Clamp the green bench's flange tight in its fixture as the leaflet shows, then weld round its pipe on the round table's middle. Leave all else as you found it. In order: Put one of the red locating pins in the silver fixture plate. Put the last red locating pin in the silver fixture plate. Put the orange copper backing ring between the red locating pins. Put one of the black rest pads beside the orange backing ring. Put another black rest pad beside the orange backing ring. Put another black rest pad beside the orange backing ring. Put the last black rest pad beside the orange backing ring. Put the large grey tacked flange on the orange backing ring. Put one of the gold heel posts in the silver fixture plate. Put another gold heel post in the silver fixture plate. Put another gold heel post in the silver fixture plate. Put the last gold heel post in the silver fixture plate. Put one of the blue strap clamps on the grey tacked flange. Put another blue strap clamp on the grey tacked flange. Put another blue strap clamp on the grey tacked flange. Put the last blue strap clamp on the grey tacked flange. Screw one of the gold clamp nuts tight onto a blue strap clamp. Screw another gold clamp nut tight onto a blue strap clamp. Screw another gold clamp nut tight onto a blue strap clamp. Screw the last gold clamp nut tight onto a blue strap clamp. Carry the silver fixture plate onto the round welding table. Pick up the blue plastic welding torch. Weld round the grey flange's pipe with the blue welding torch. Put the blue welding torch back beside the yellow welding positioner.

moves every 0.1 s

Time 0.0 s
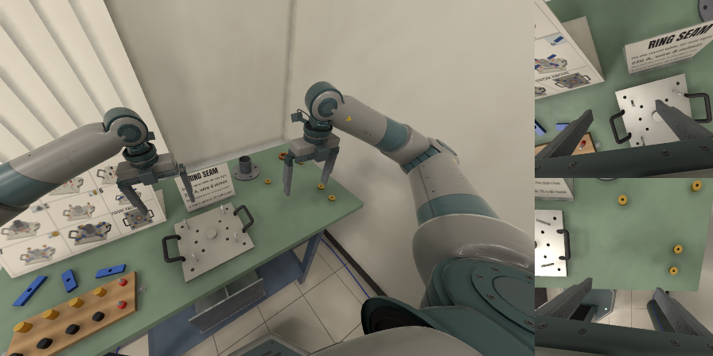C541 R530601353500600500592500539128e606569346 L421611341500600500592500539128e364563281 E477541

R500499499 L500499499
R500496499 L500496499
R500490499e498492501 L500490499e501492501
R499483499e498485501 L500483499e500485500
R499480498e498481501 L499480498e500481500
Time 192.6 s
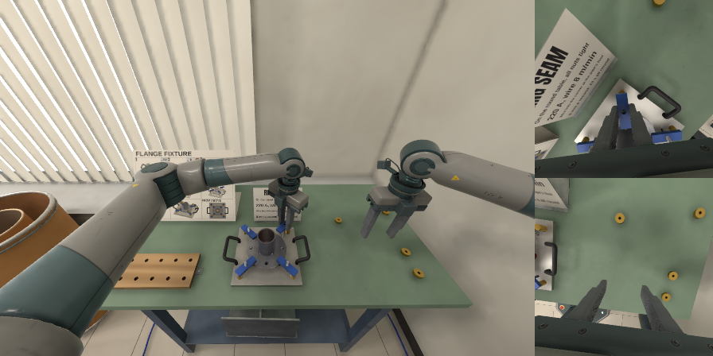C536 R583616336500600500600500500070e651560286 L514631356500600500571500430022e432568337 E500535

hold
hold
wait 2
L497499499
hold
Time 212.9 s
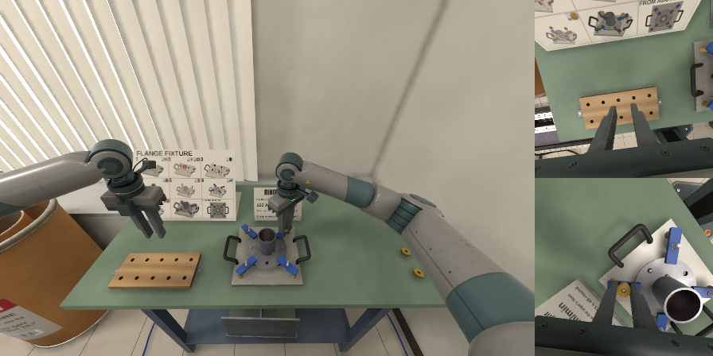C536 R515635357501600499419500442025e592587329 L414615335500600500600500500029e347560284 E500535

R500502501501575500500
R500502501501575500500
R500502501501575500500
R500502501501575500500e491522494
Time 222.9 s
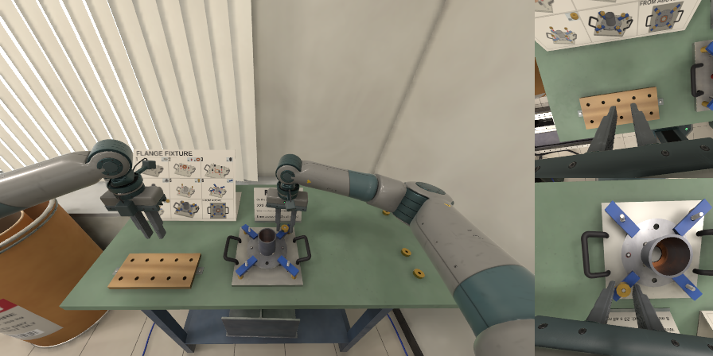C536 R515636357501600500400501506036e595578330 L414615334500600500600500500029e347560284 E500535

R501499499500425501500
R501499499500425501500
R501499499500426501500
R501499499500426500500e501488502
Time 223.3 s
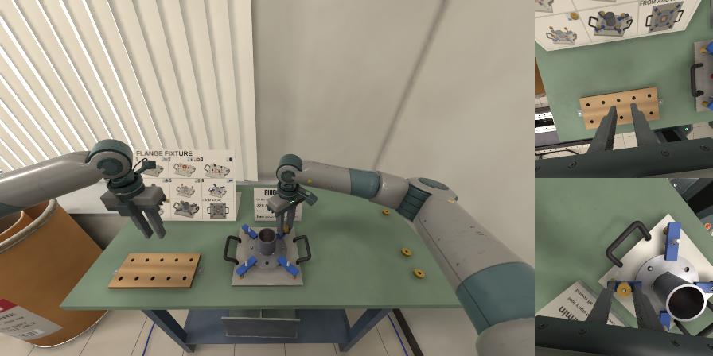C536 R515636357500600500428500431036e596575330 L414615334500600500600500500029e347560284 E500535

R501499499500426500500
R501498499500425500500
R501499499500425500500
R501499499500425500500
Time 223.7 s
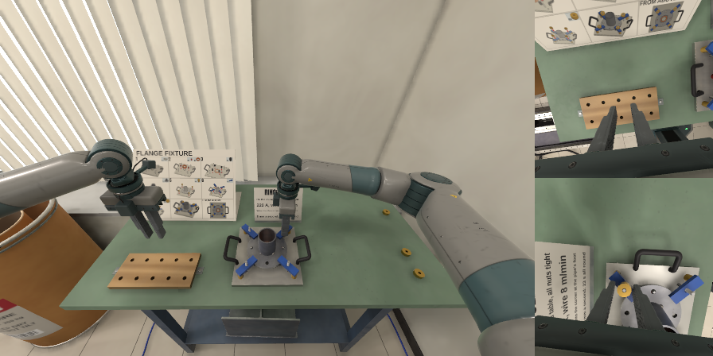C536 R515636357500600500502500400036e596571331 L414615334500600500600500500029e347560284 E500535

R501499499500425500500
R501499499500425500500
R501499499500425500500
R501499499500426500500
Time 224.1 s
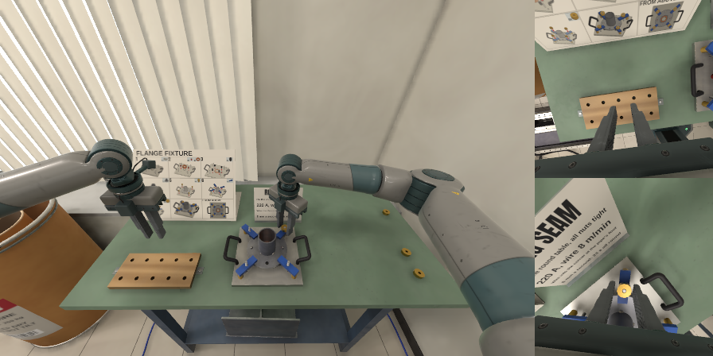C536 R515636357500600501575500433036e596569331 L414615334500600500600500500029e347560284 E500535

R501499499500426500500
R501499499500425500500
R501499499500425500500
R501499499500425500500
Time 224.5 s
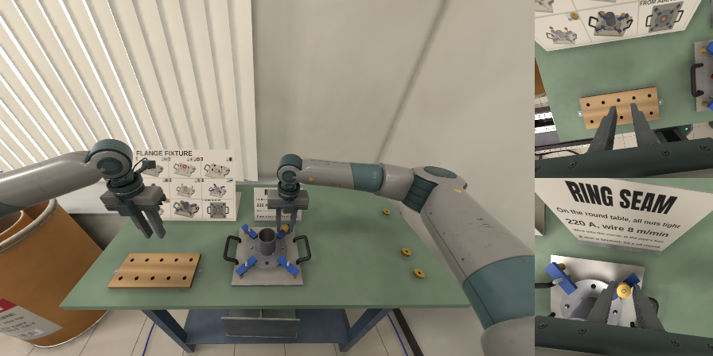C536 R515636357500600500600500509036e597567331 L414615334500600500600500500029e347560284 E500535

R501499499500425500495
R501499499500425500500
R500499499500429500500
R500499499500448500500
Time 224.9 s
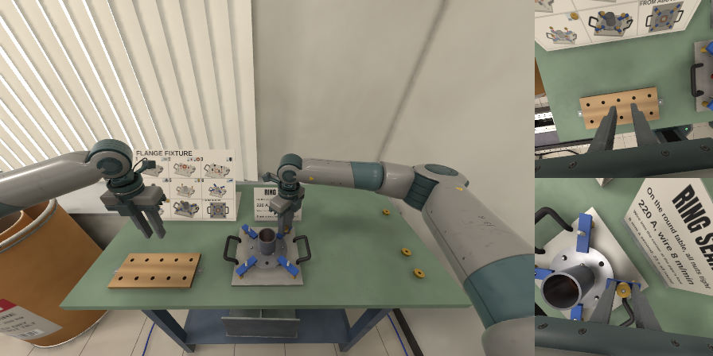C536 R515636357500600500562500578031e597566331 L414615334500600500600500500029e347560284 E500535

hold
hold
hold
hold
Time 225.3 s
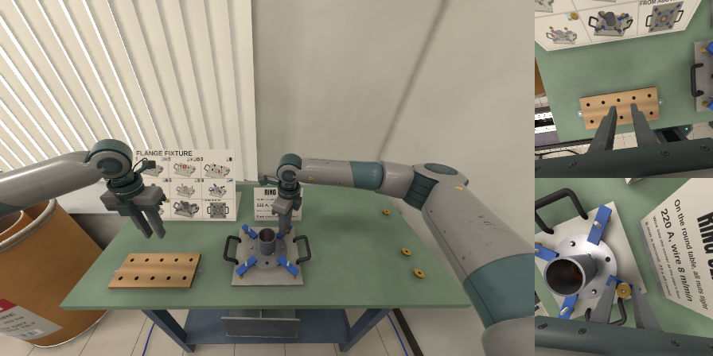C536 R515636357500600500549500587031e596565331 L414615334500600500600500500029e347560284 E500535

hold
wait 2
R501499499500523500485
R501499499500545500500
R501499499500565500500e499503500
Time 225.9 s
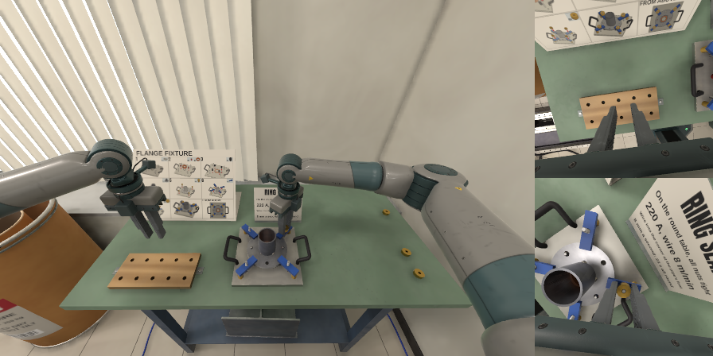C536 R515636357500600500570500571027e596566331 L414615334500600500600500500029e347560284 E500535

R501500499500572500500
R501500499500574500500
R501499499500574500500
R501499499500574500500
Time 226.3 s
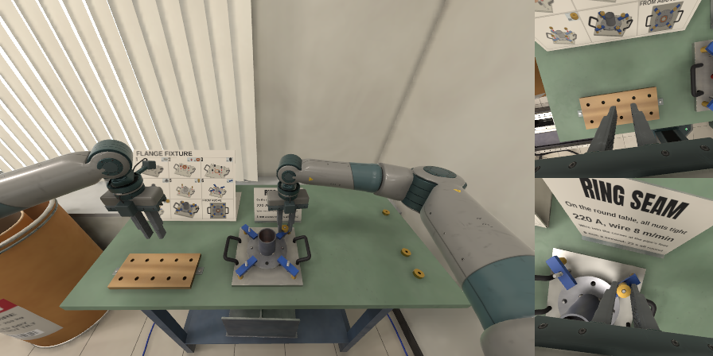C536 R515636357500600500600500499027e596567331 L414616334500600500600500500029e346560284 E500535

R501499499500575500500
R501499499500575500500
R500500499500575500500
R500500499500575500500
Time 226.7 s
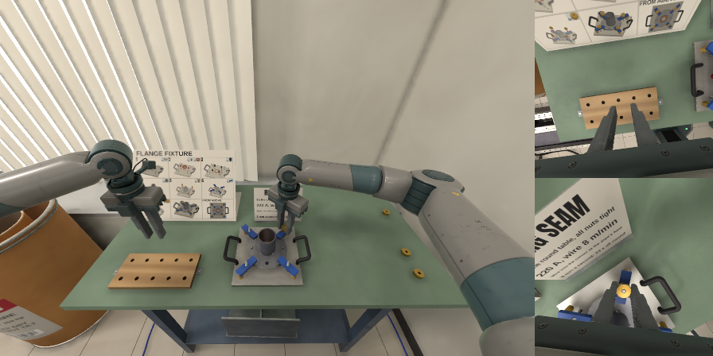C536 R515636357500600500567500426027e596570331 L414616334500600500600500500029e346560284 E500535

R500500499500575500500
R500500499500575500500e498505500
R500500499500575500500
R500500499500575500500
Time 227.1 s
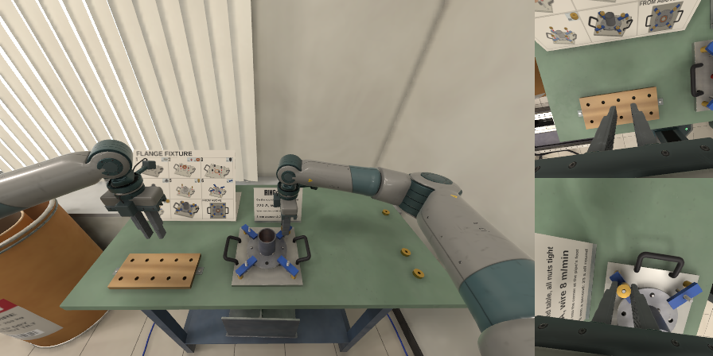C536 R515636357500600500491500400027e596571331 L414616334500600500600500500029e346560284 E500535

R500500500500575500500
R500500500500575500500
R500499500500575500500
R500499500500575500500
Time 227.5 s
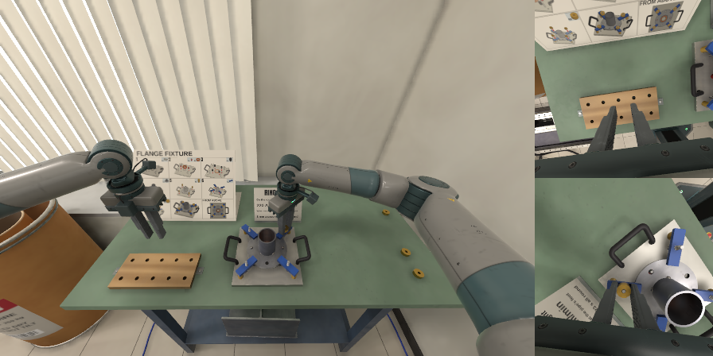C536 R515636357501600499421500439027e595574331 L414616334500600500600500500029e346560284 E500535

R500499500501575500500
R500500500501575500500
R500500501501575500500
R500500501501574500500
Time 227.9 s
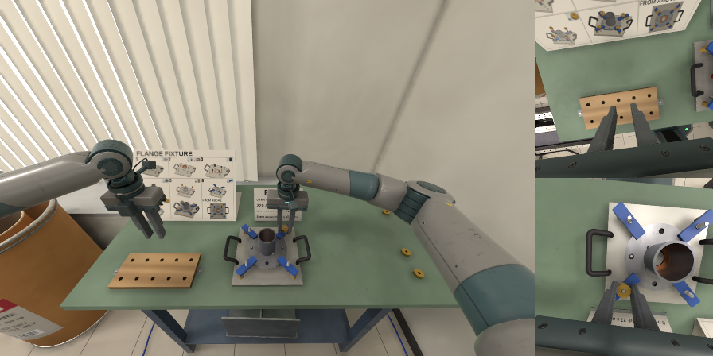C536 R515636356500600499401500517027e595577330 L414616334500600500600500500029e346560284 E500535

R501500501501574500500
R501500501501575500500
R501500500501575499500
R501499500500575499500
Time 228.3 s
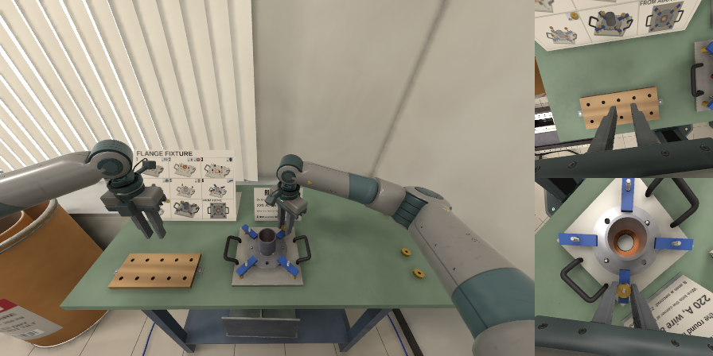C536 R515637357500600500445500583027e595581329 L414616334500600500600500500029e347560284 E500535

R501499500500571499500e496509499
R501499500500552500500
R501499500500530500500
hold
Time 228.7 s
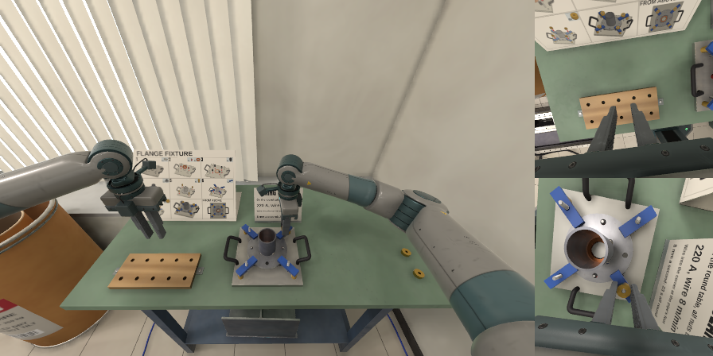C536 R515637357500600500496500600027e594584329 L414616334500600500600500500029e347560284 E500535

hold
hold
hold
R501499500500477500514
